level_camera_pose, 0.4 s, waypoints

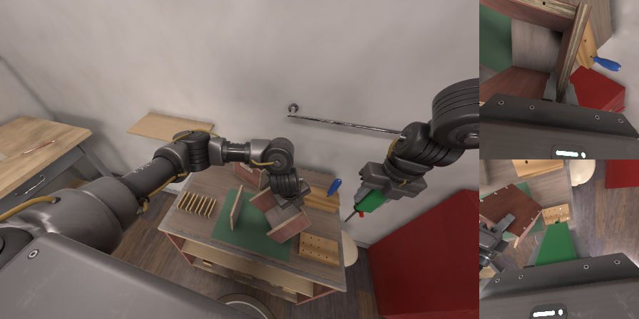R 356 431 253, 0 100 1, 96 1 -29, 42. L 207 576 332, 40 89 21, 82 -45 35, 11. Base. Camera 805, 0 73 69, 100 0 0
R589608313500600501596501471042 L552644333540589521582455535011 B500500500

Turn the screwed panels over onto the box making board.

R589607313500600501596501471032 L552649334515598516583479552000
